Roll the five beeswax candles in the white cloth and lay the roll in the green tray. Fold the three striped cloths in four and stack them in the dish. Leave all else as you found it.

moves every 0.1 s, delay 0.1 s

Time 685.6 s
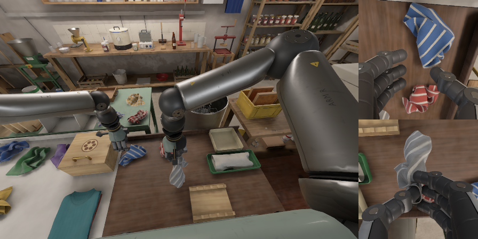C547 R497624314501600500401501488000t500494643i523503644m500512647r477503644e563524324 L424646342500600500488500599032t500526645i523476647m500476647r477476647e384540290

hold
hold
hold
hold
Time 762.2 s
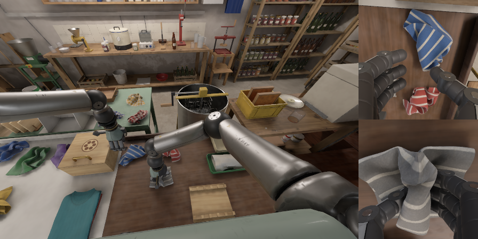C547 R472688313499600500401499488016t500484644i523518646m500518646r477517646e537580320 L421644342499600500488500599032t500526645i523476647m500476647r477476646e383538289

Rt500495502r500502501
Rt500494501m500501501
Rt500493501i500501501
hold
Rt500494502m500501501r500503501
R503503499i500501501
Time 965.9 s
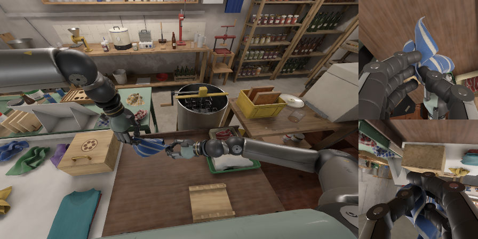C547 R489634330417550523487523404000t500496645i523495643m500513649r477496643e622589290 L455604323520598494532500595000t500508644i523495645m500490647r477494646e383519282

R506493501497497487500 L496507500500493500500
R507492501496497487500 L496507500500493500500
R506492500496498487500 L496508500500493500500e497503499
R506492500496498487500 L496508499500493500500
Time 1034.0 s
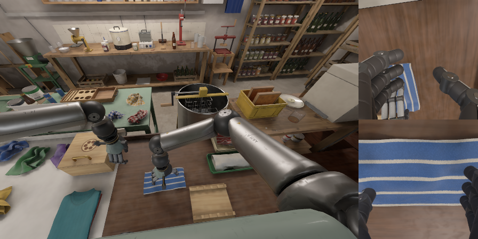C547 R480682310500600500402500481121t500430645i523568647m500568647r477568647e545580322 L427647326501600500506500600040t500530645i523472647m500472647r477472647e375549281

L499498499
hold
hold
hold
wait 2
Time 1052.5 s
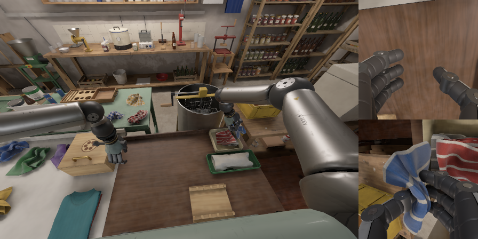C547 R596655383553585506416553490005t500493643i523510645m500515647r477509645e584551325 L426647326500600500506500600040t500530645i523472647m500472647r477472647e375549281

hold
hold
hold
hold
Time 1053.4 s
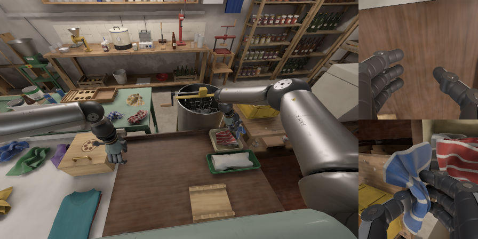C547 R595656383554584506417555490005t500493643i523510645m500515647r477509645e582553325 L426647326500600500506500600040t500530645i523472647m500472647r477472647e375549281

R500508499501500497500
R500508499501499497500e493514501
R500508499501499497500e492516502
R499508498500500497500e490516501
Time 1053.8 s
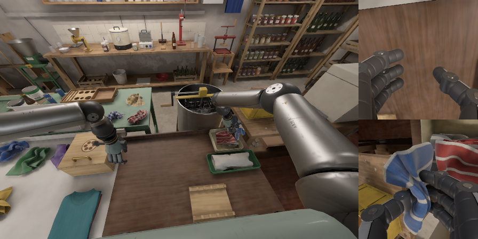C547 R596660383558581507419558490005t500493643i523510645m500515647r477509645e579557326 L426647326500600500506500600040t500530645i523472647m500472647r477472647e375549281

R499508498500500497500e488514501
R499508498
R498509498
R497508499
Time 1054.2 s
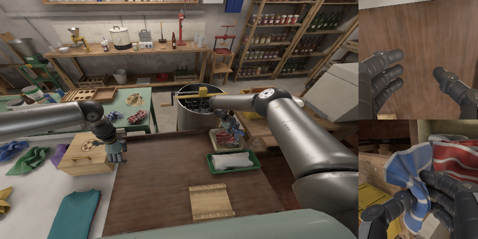C547 R595664383560579507421561490005t500493643i523510645m500515647r477509645e576562326 L426647326500600500506500600040t500530645i523472647m500472647r477472647e375549281

R496507498
R496507498
R495507498
R495507498500500501500
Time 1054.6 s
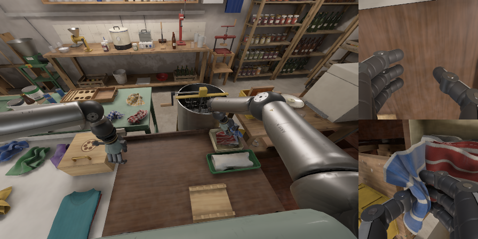C547 R593668383561579507421561490005t500493643i523510645m500515647r477509645e574565326 L426647326500600500506500600040t500530645i523472647m500472647r477472647e375549281

R495506498500500502500
R495506498500500502500e497510499
R495507498500500503500e500511498
R496507498500500504500
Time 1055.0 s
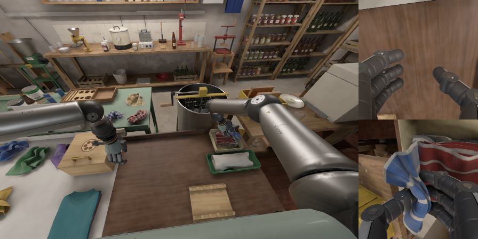C547 R590671383558581507420559490005t500493643i523510645m500515647r477509645e574568326 L426647326500600500506500600040t500530645i523472647m500472647r477472647e375549281

R496506498500500506500
R495506498499500507500
R495506498499500507500
R496506497499500508500
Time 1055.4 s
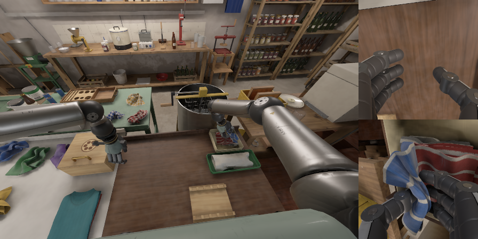C547 R588674382551586506415551489005t500493643i523510645m500515647r477509645e577568325 L426647326500600500506500600040t500530645i523472647m500472647r477472647e374549281

R496505497499500508500
R497504498499500508500
R498504498499500509500m500492497
R499503498499500509500
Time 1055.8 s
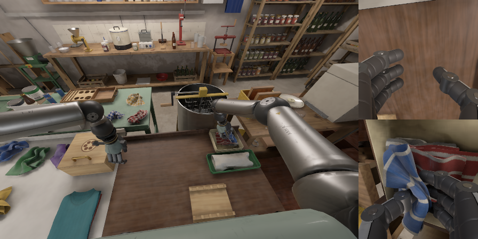C547 R586677382540592504409540489005t500493643i523510645m500515647r477509645e582568324 L426647326500600500506500600040t500530645i523472647m500472647r477472647e375549281

R500503498499500509500
R500502499500500508500
R500501499500500507500
R500501499500500505500
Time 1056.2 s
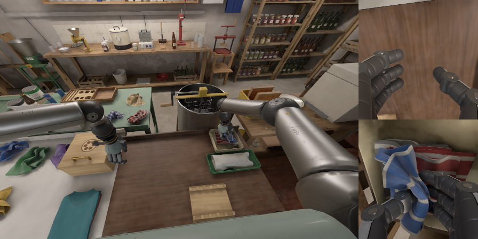C547 R585679382528596503405528488004t500493642i523510645m500515647r477509645e588567322 L426647326500600500506500600040t500530645i523472647m500472647r477472647e374549281

R500501498499500503500
hold
hold
hold
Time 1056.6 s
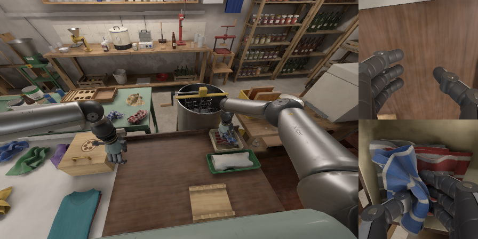C547 R585679382525597502404525488004t500493642i523510645m500515647r477509645e588567322 L426647326500600500506500600040t500530645i523472647m500472647r477472647e375549281

hold
hold
R497500498501501503500t500506498i500497500
R494501498501501505500t500500499i500500501m500495499r500501501
R495501497500500507500t500493502i500504502m500498500r500505502
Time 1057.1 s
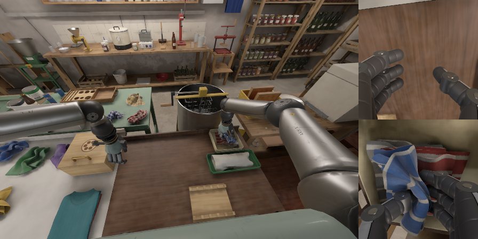C547 R584680382521598503403521489005t500493643i523510646m500515647r477509645e590567321 L426647326500600500506500600040t500530645i523472647m500472647r477472647e374549281

R497500498499500509500t500492502i500503501
R499498498499500511500t500488503i500507501m500502500r500507501
R498498498499500511500t500492502i500502500m500500499r500502500
R499498498499500510500t500493501i500504500m500504500r500504500
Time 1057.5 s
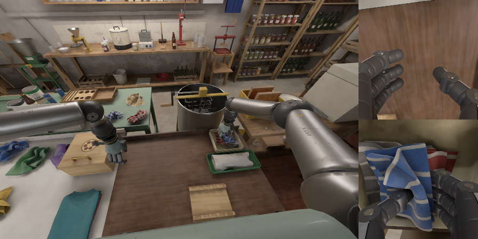C547 R582680381506600501401506489014t500483645i523515647m500515647r477515647e595567319 L426647326500600500506500600040t500530645i523472647m500472647r477472647e374549281

R498497499499500510500t500499500i500501500m500501500r500501500
R499497498499500510500t500497500i500504500m500504500r500504500
R498497498499500510500t500499500i500501500m500501500r500502500
R498497499499500509500t500496500i500504500m500505500r500505500
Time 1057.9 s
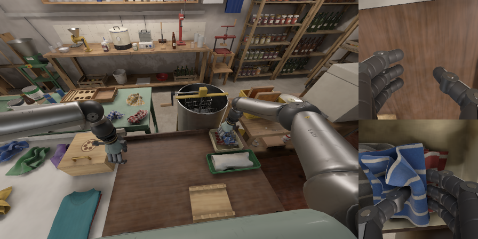C547 R581679381491600500401491488020t500480645i523518647m500517647r477518647e599568317 L426647326500600500506500600040t500530645i523472647m500472647r477472647e374549281

R498497498499500508500t500499500i500501500m500501500r500501500
R498497498499500507500t500496500i500504500m500504500r500504500
R498497498499500506500t500499500i500501500m500501500r500501500
R498497498499500506500t500496500i500504500m500504500r500504500
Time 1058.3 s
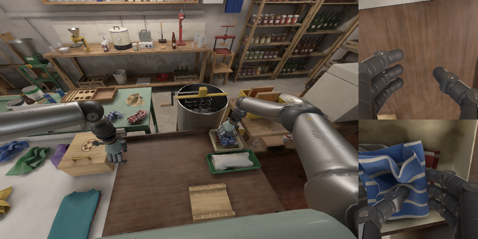C547 R580678381480598498403480489025t500478645i523520647m500520647r477521647e600569317 L426647326500600500506500600040t500530645i523472647m500472647r477472647e374549281

R498497498500500507500t500499500i500501500m500501500r500501500
R499497498500500507500t500496500i500504500m500504500r500504500
R499496498499500507500t500499500i500501500m500501500r500501500
R498496499499500506500t500496500i500504500m500504500r500504500
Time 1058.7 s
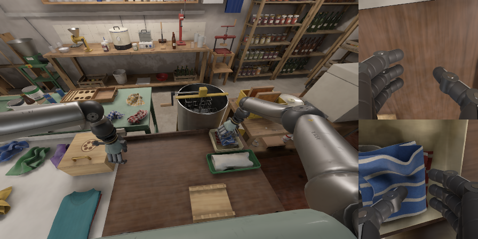C547 R579677381470595497405470489031t500475645i523523647m500523647r477524647e600570316 L426647326500600500506500600040t500530645i523472647m500472647r477472647e374549281

R498497498500500506500t500499500i500501500m500501500r500501500
R498497498500500506500t500496500i500504500m500504500r500503500
R498496498499500506500t500499500i500501500m500501500r500500499
R497496498t500496500i500504500m500504500r500503500
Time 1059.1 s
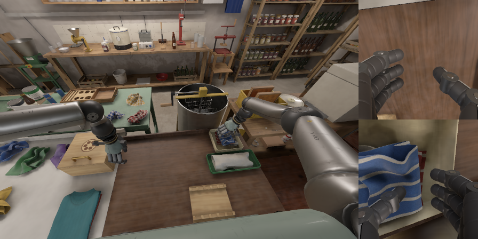C547 R578675381461592496408461489036t500473645i523526647m500526647r477526647e600571316 L426647326500600500506500600040t500530645i523472647m500472647r477472647e374549281

R497497497t500499500i500500499m500500499r500501500
R497498498t500496500i500504500m500503500r500504501
R497498498t500499499i500501500m500501500r500501500
R497497498t500496499i500504500m500504500r500504500
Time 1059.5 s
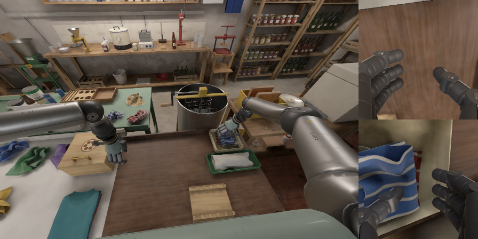C547 R577675381461592496409461489040t500470645i523528647m500528647r477528647e600571316 L426647326500600500506500600040t500530645i523472647m500472647r477472647e374549281

R497497498t500499500i500501500m500501500r500501500
R497498498t500496500i500504500m500504500r500504500
R497498498t500494500i500506500m500506500r500506500
Rt500490500i500509500m500510500r500510500
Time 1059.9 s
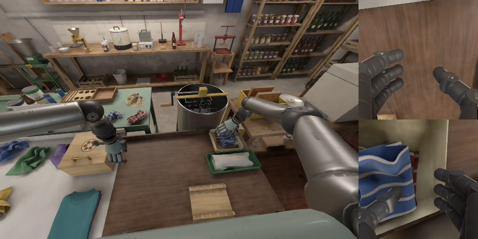C547 R576674381461592496409461489047t500467645i523531647m500531647r477531647e601570316 L426647326500600500506500600040t500530645i523472647m500472647r477472647e374549281

Rt500488500i500511500m500512500r500512500
Rt500487500i500512500m500512500r500512500
Rt500487500i500513500m500512500r500512500
R499499498t500490500i500510500m500509500r500509500
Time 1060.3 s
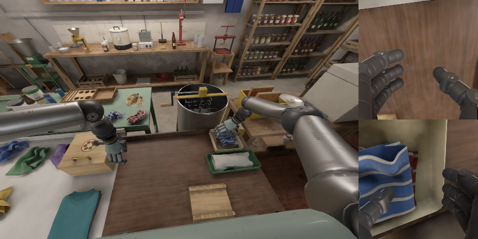C547 R576674381461592496409461489073t500455645i523544647m500544647r477544647e601570316 L426647326500600500506500600040t500530645i523472647m500472647r477472647e374549281

Rm500506500
hold
hold
R500497498
R499495498500500499500
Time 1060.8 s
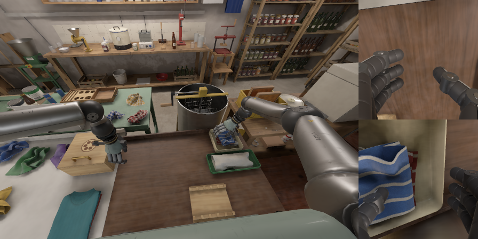C547 R576674381461592496409461489084t500449645i523550647m500550647r477550647e601570316 L426647326500600500506500600040t500530645i523472647m500472647r477472647e374549281

R499492498
R499490498500500498500
R500489498501500495500
R501487499501500494500
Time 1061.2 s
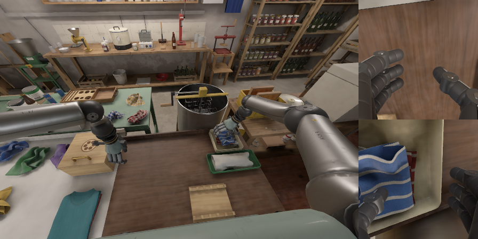C547 R576671381464593496408464489084t500448645i523550647m500550647r477550647e603567315 L426647326500600500506500600040t500530645i523472647m500472647r477472647e374549281

R501487499500500493500
R501487499500500493500
R502488498501499493500
R503488499501500492500
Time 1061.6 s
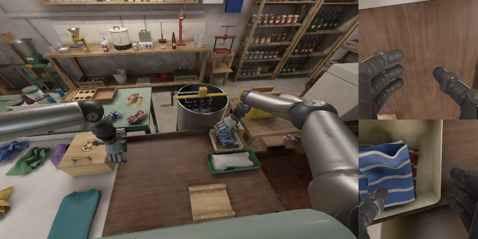C547 R577666381473596497404473489084t500448645i523550647m500550647r477550647e605563315 L426647326500600500506500600040t500530645i523472647m500472647r477472647e374549281

R503490499501500492500
R503492499501500494500
R502494498500500495500e494494504
R501495498500500497500e495495504
